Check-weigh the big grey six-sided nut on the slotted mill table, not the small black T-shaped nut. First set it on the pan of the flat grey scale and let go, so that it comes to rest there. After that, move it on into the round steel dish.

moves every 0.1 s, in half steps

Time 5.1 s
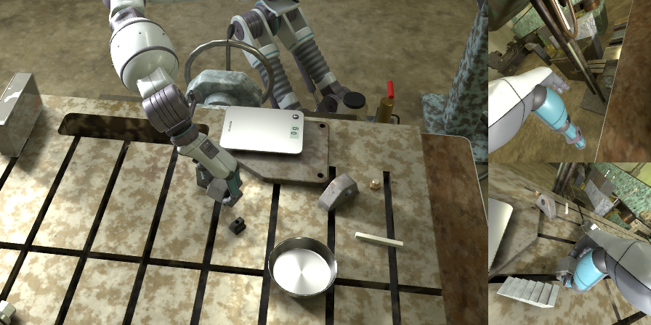C547 R484755465500600500583500444027t522536652i530580654m507588655e422687581 L675700520500600500440500580119t522514652i530370654m506370654e709689637

R512400529
R524408556
R536436582500498500500
R541464599
R543484607
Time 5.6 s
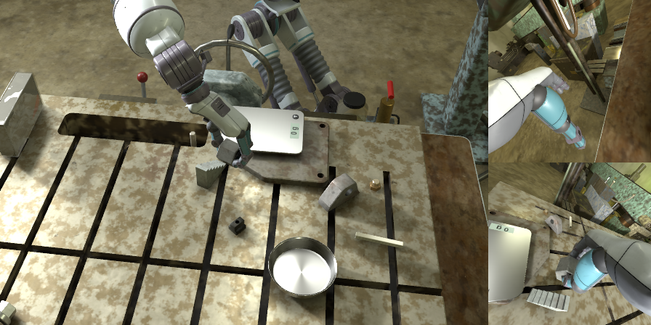C547 R491739482500600499583500445027t522536652i530580654m507588655e419677593 L675700520500600500439500580119t522514652i530370654m506370654e709689637

R545494609e491448576
R545498609503498500500e492452575
R546500610
R545504609
R542512606502498499500
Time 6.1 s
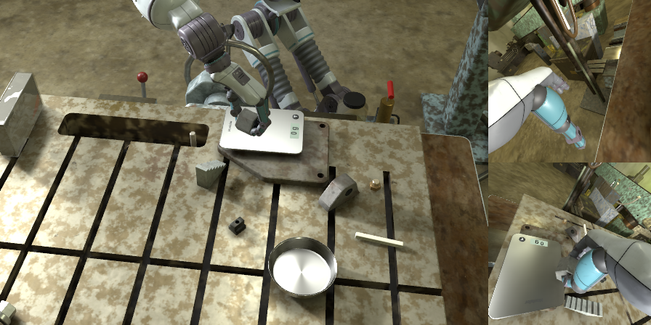C547 R501739506499600500584501445027t522536652i530580654m507588655e417666612 L675700520500600500440500580119t522514652i530370654m506370654e709689637

R536526592
R532538575t501529490m500482493
R520544546
R511538522
R501520504
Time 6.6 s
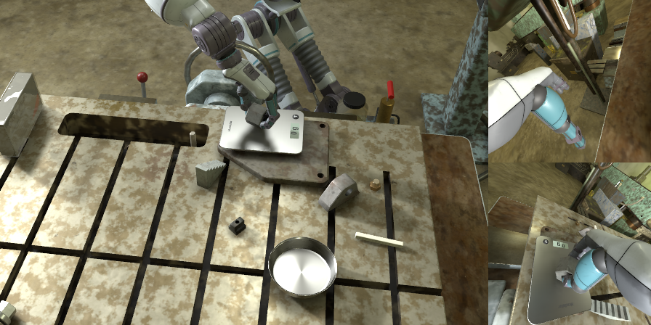C547 R508749522499600500584501446027t522536652i530580654m507588655e417662620 L675700520500600500440500580119t522514652i530370654m506370654e709689637

hold
R498496501
hold
hold
R502498499
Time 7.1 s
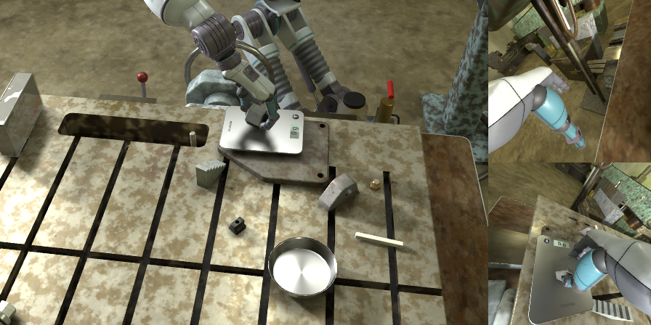C547 R508750522499600500584501446027t522536652i530580654m507588655e417663620 L675700520500600500440500580119t522514652i530370654m506370654e709689637

R500502500
R501506502
R501508502
R501508502
R500508500
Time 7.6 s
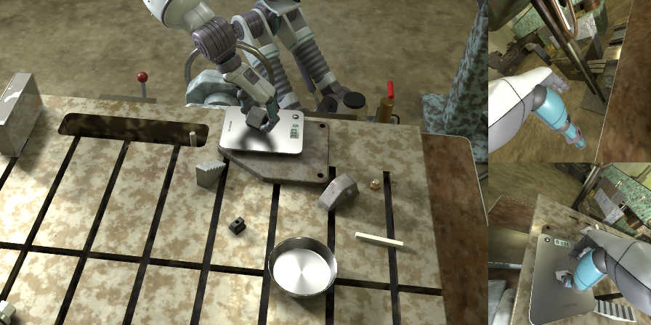C547 R508752522500600500584501446027t522536652i530580654m507588655e417663619 L675700520500600500440500580119t522514652i530370654m506370654e709689637

R500496500
R500496500
hold
Rt501528491m500481493
hold
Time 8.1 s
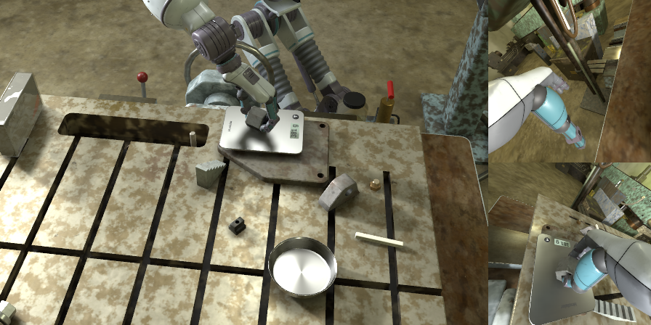C547 R508752522499600500584501446027t522536652i530580654m507588655e417663619 L675700520500600500440500580119t522514652i530370654m506370654e709689637

hold
Rt501523493i500485495m500485494
R500502500t500509498i500494498m500494498
Rt500499500i500501500m500500501
Rm500501500
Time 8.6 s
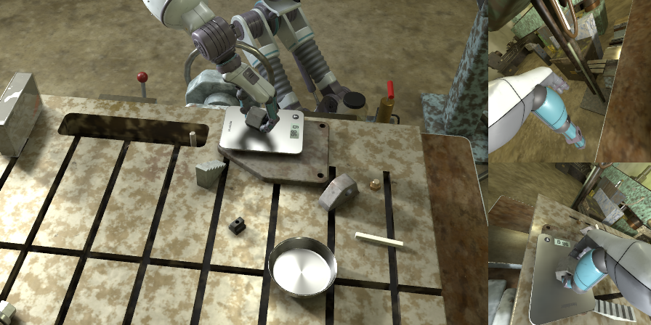C547 R508752523499600500584501446030t523534652i530580654m507589655e417663619 L675700520500600500440500580119t522514652i530370654m506370654e709689637

Rt500499500i500501500
Ri500501500m500501499
Rt500499500i500503500m500502500
Rt499494501i500510501m500506500
Rt499488501i500517501m500509500
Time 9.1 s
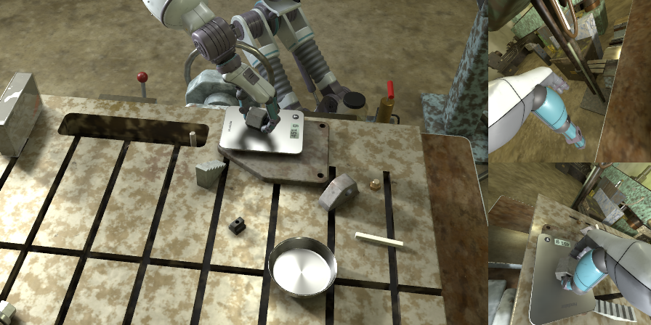C547 R508752522500600500584501446038t522531652i530584654m507592655e417663619 L675700520500600500440500580119t522514652i530370654m506370654e709689637

Rt499483501i500518501m499510500
Rt500488500i500511500
Rt500494500i500503500m500502499
Rt500499500
Rm500499500
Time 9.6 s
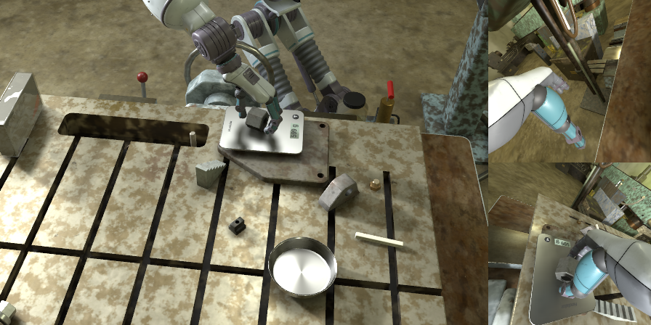C547 R508752522499600500584501446065t521515653i530600655m506601654e417663619 L675700520500600500440500580119t522514652i530370654m506370654e709689637

hold
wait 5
R500496500t500498500i500502500m500502500
R500484500
R500470500m500501500
R498456501
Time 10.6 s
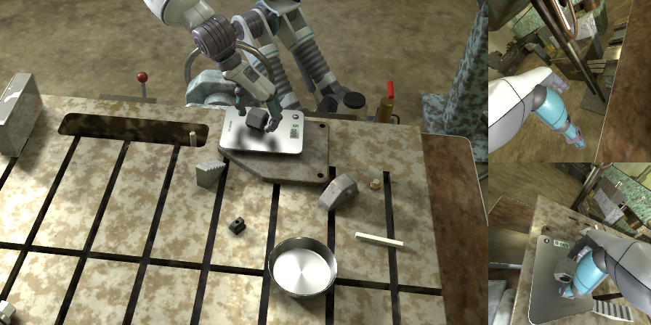C547 R508750522499600500584501446068t521514653i530601655m506602655e417663620 L675700520500600500440500580119t522514652i530370654m506370654e709689637

R500450503
R500454500
R502466499
R502482499
hold
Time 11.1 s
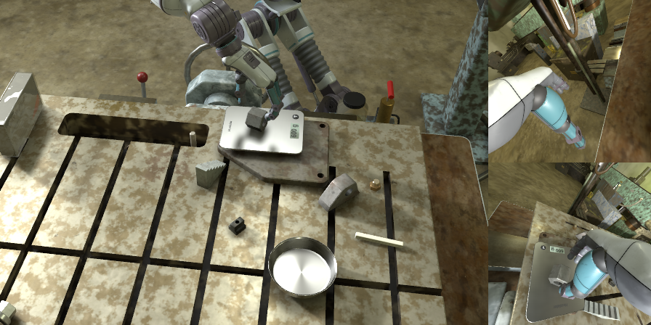C547 R508739523499600500584501446068t521514653i530602655m506602655e417662623 L675700520500600500440500580119t522514652i530370654m506370654e709689637

hold
R498512501500496500500
R500526503499492498500
R500542503499490498500
R500548500500490500500t500502500i500498500m500498500
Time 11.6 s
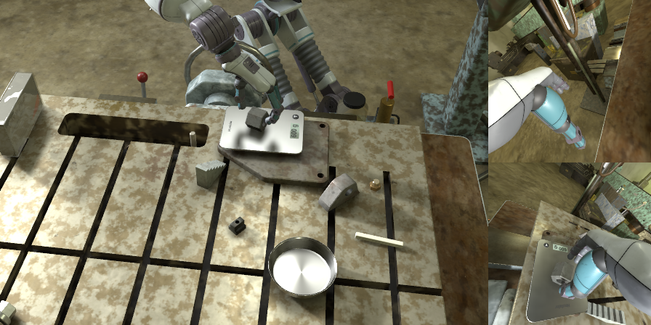C547 R508745523500600500587500451068t521514653i530602655m506602655e416665621 L675700520500600500440500580119t522514652i530370654m506370654e709689637

R500542500500494500500t500501500i501500500m500499500
R500530500t501510500i500494500m500497500
R500516500t500502500i500499500m500498500
Rt500502500i500498500
Rt501514498i500490499m500494499
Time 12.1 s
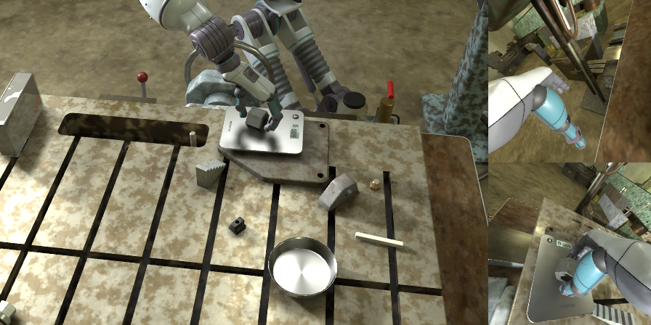C547 R508751523500600500588500452060t521519653i530599655m506599655e416667619 L675700520500600500440500580119t522514652i530370654m506370654e709689637

Rt500501500i500499500m500498500
Rt500497500i500501500
R500502500t499497501i500499500m500498500
R500504500t500504500i500493500m500494500
R500506500t500510500i500490500m500491500
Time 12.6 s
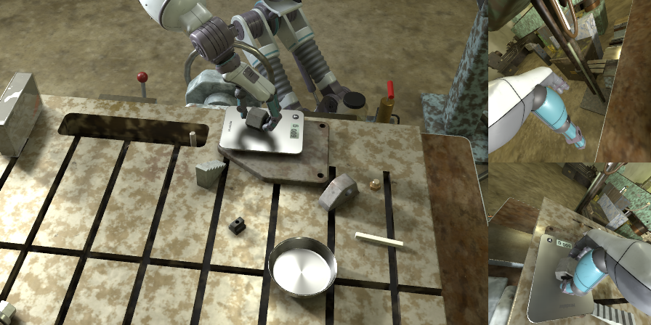C547 R508751523500600500588500452047t522524653i530591655m506592655e416667619 L675700520500600500440500580119t522514652i530370654m506370654e709689637

Rt500511500i500489500m500490500
Rt500510500i500489500m500489500
Rt500501500i500499500m500499500
Rt501511497i500494498m500497498
Rt502526492i500487495m500494496
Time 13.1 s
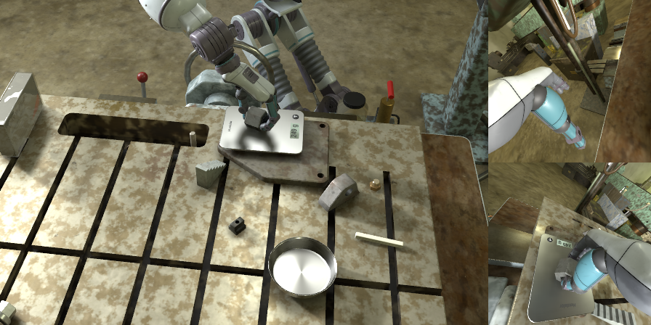C547 R508751523500600500588500452034t522531653i530582654m506587655e416668619 L675700520500600500440500580119t522514652i530370654m506370654e709689637

Rt503536488i500480493m500489496
Rt503531489m500487495
Rt503530490i500481494m500484495
hold
hold
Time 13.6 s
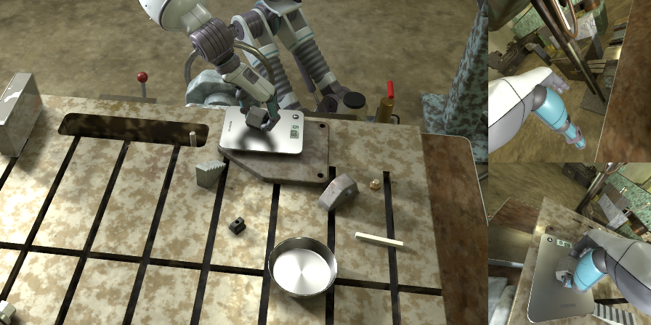C547 R508752523500600500588500452028t522536651i530580653m506588654e416668619 L675700520500600500440500580119t522514652i530370654m506370654e709689637

R502484496t502529490
R504470489
R507456465
R511452438
R518462409
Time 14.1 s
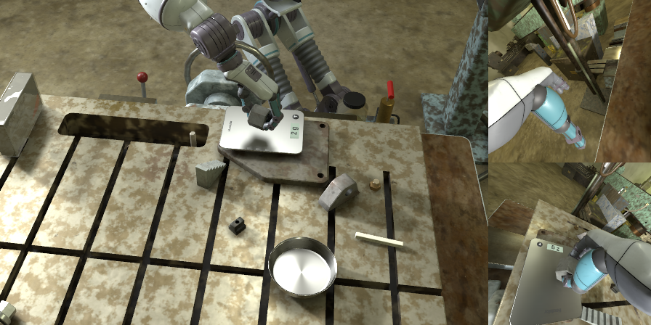C547 R509744514500600500588500452028t522536651i530580653m506588654e416668614 L675699520500600500440500580119t522514652i530370654m506370654e709689637

R520478394
R524490388500502500500
R524494388
R524494388
R522494387497504500500
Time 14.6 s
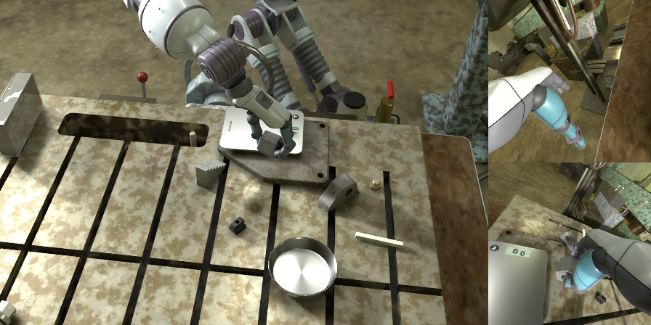C547 R515742487500600501587500451028t522536651i530580653m506588655e421678588 L675700520500600500440500580119t522514652i530370654m506370654e709689637

R522494387
R522496387498504501500
R524496386
R522494387497504500500
R521494391497504500500
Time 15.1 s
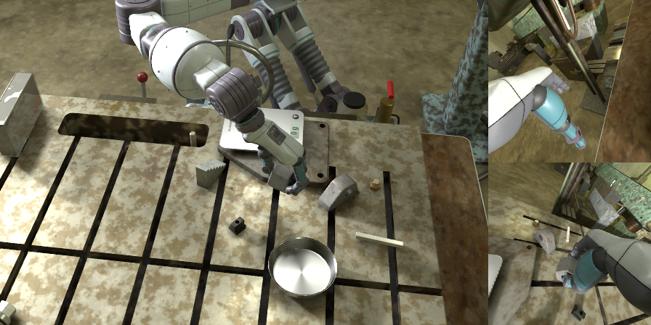C547 R520742461500600501586500449028t522536651i530580653m506588655e432700563 L675700520500600500440500580119t522514652i530370654m506370654e709689637

R518494394496504501500t501528491m501483494
R519494392496504501500
R521494388e611594409
R525494387498502501500e622562412
R524498388498502501500e622532421
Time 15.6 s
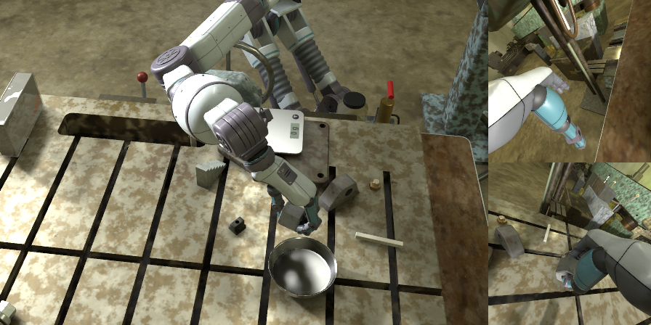C547 R525743434501600501585500447028t522536651i530580653m507588655e457727540 L675700520500600500440500580119t522514652i530370654m506370654e709689637

R523506397497502503500
R518516409
R514522436
R506524464
R501514486
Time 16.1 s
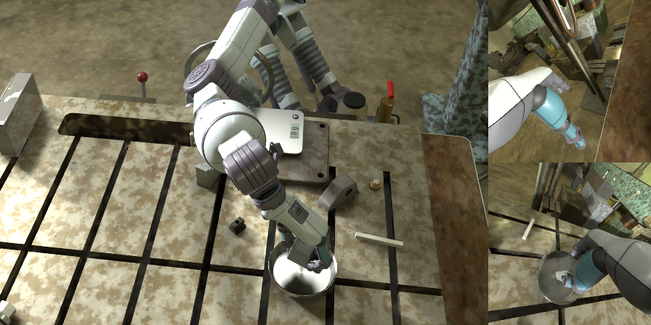C547 R530750414500600501584501446028t522536651i530580653m507588655e479729528 L675700520500600500439500580119t522514652i530370654m506370654e709689637

hold
hold
R498492501
hold
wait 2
R500492503
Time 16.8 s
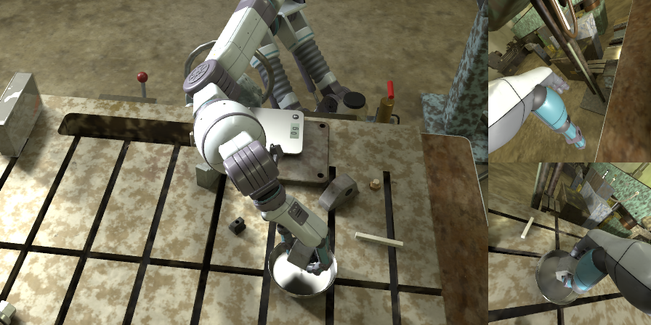C547 R530750414500600500584500446028t522536651i530580653m507588655e479729528 L675700520500600500440500580119t522514652i530370654m506370654e709689637

hold
hold
hold
R501496502
R503500500
R503504500
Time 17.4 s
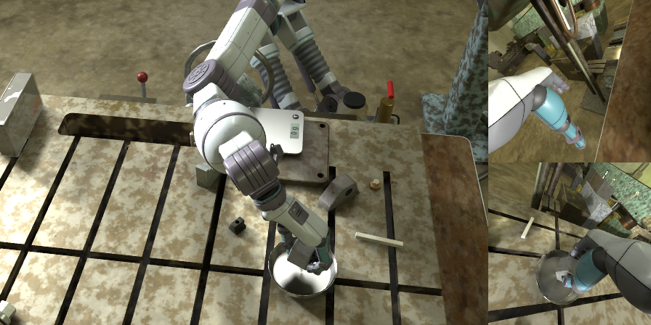C547 R530750414500600500584500446028t522536651i530580653m507588655e479729528 L675700520500600500440500580119t522514652i530370654m506370654e709689637

R503508500
R501506502
R501506502
R498506501i499482494m500482493
R498508501
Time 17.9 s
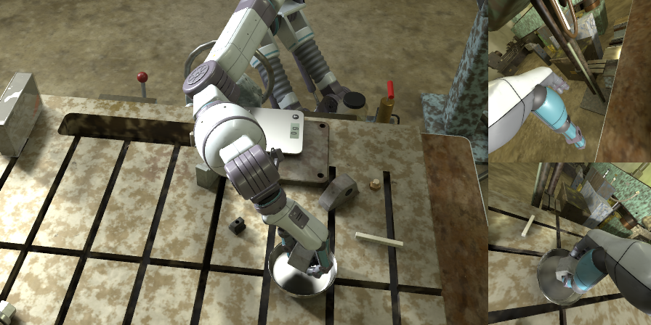C547 R530753414500600500584500446028t522536651i529580653m507588654e478730528 L675700520500600500440500580119t522514652i530370654m506370654e709689637

R500508500
R501506502
R501506502
R500506503
R500506503
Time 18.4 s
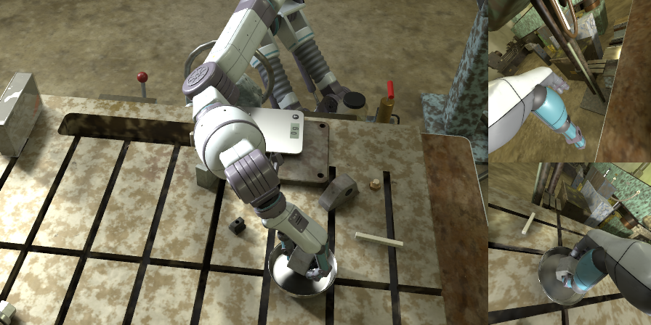C547 R530756414500600500584500446028t522536651i529580653m506588654e478732529 L675700520500600500440500580119t522514652i530370654m506370654e709689637

R500506500
R500508500
R501508502
R500508503
R500506500
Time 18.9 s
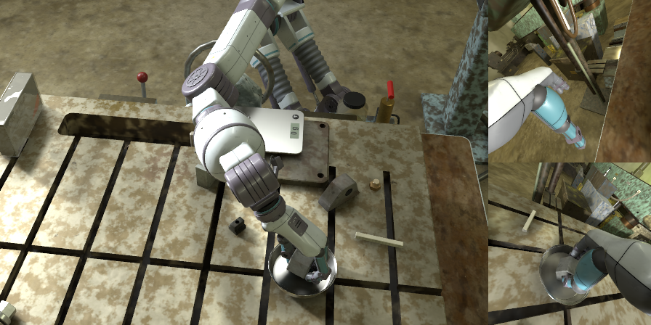C547 R530759414500600500584500446028t522536651i529580653m506588654e477733529 L675700520500600500440500580119t522514652i530370654m506370654e709689637

R500508500
R501494502
hold
R500496500
hold
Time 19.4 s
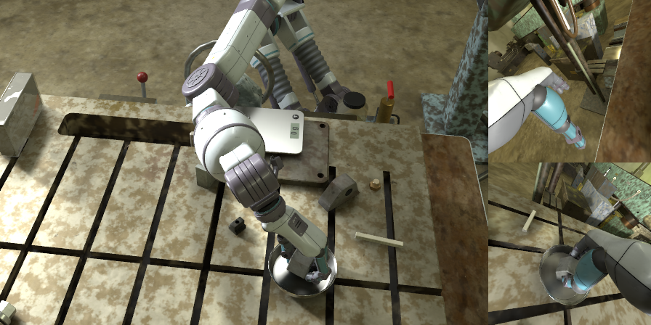C547 R530759414500600500584500446028t522536651i529580653m506588654e477733529 L675700520500600500440500580119t522514652i530370654m506370654e709689637

hold
hold
R500500500t500517495i500489497m500489496
Rt500503500i500498500m500498500
R501500502t500499500i500501500m500501500
hold
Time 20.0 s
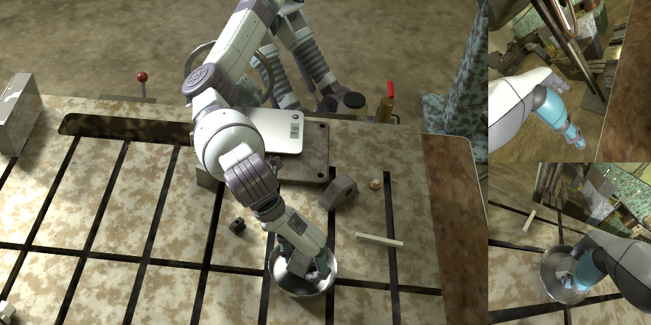C547 R530759414500600500584500446032t522533652i529581654m506590655e477733529 L675700520500600500440500580119t522514652i530370654m506370654e709689637

Rt500501500i500501500m500501500
Rt500501500i500501500m500501500
Rt500498500i500504500m500504500
Rt500491500i500512500m500508499
Rt500485501i501516501m500510500
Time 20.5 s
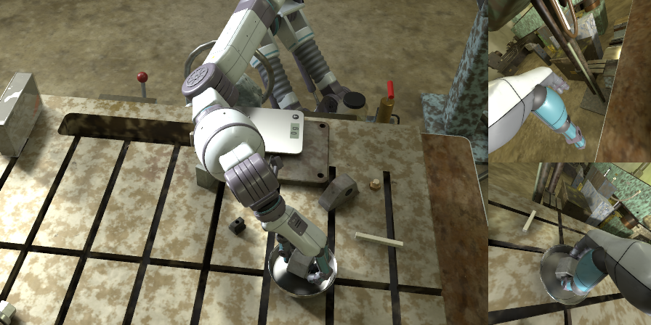C547 R530759414500600500584500446046t522527652i529590654m506596654e477733529 L675700520500600500440500580119t522514652i530370654m506370654e709689637

Rt500485501i501513501m500508500
Rt500491501
Rt500497500m499500500
Ri500501500
Rm500499500
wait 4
R500502500
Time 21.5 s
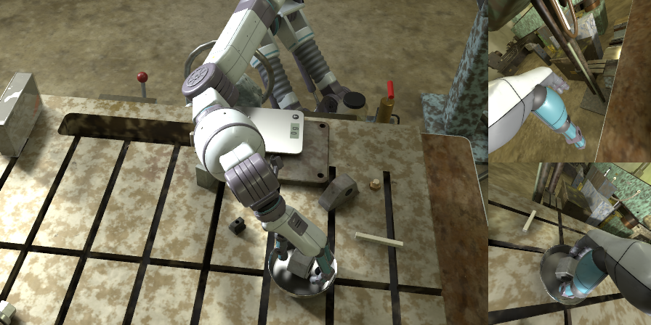C547 R530759414500600500584500446064t522516653i530600654m506601654e477733529 L675700520500600500440500580119t522514652i530370654m506370654e709689637

hold
R500502497
hold
R500500500
hold
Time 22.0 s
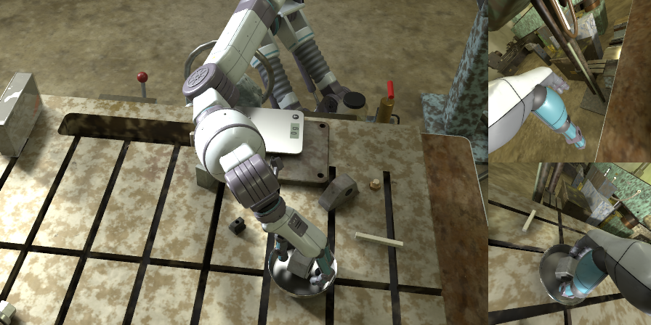C547 R530759414500600500584500446064t522516653i530600654m506601654e478733529 L675700520500600500440500580119t522514652i530370654m506370654e709689637

R500494500
R500482500
R500464500
R500444500
R500426503t500497500i500503500m500502500
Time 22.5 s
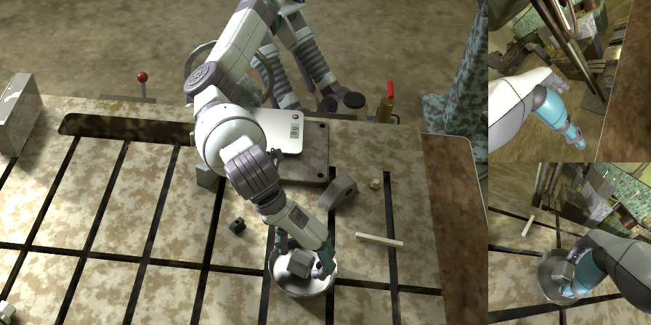C547 R530751414500600500584500446064t522516653i530600654m506601654e479731528 L675700520500600500440500580119t522514652i530370654m506370654e709689637

R501408507t500494500i500507500m500506500
R500402518t500491500i500510500m500509500
R500406537t500489500i500510500m500510500
R498418557t500492500m500507500e460480515
R499434567e448488523
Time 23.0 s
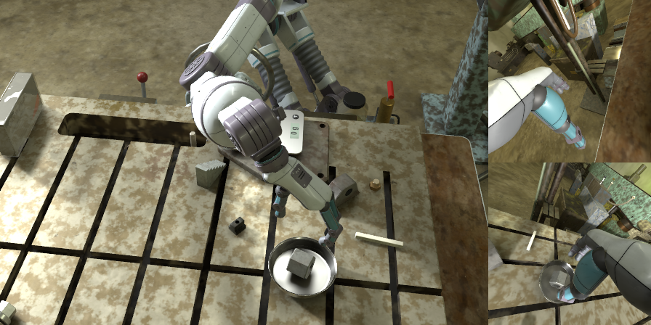C547 R530728422499600499584500446089t521503653i530612655m506612654e477724528 L675700520500600500440500580119t522514652i530370654m506370654e709689637

R499450564
R501466551
R501478533
R500492516
hold
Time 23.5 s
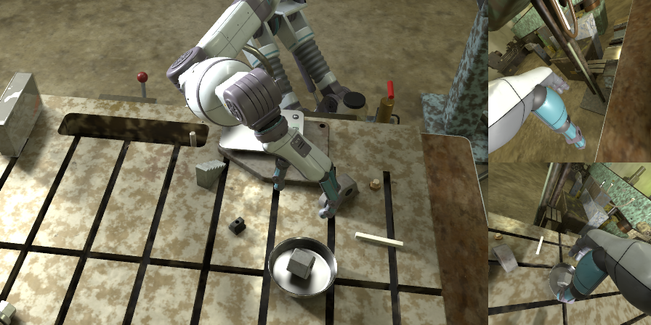C547 R530722432500600499584500446090t521502653i530613655m506613654e468723532 L675700520500600500440500580119t522514652i530370654m506370654e709689637

R500502500
hold
hold
hold
hold
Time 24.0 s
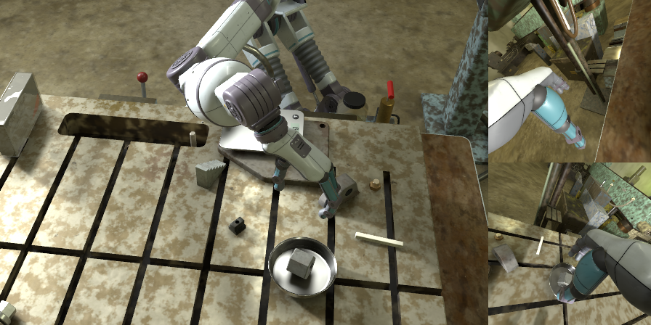C547 R530722432500600500584500446090t521502653i530613655m506613654e468723532 L675700520500600500440500580119t522514652i530370654m506370654e709689637

hold
hold
hold
hold
hold
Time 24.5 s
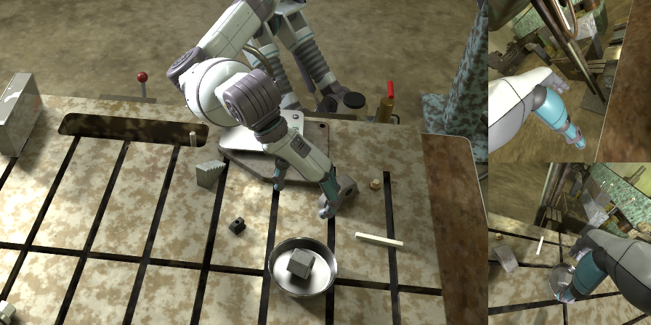C547 R530722432500600500584500446090t521502653i530613655m506613654e468723532 L675700520500600500440500580119t522514652i530370654m506370654e709689637

done
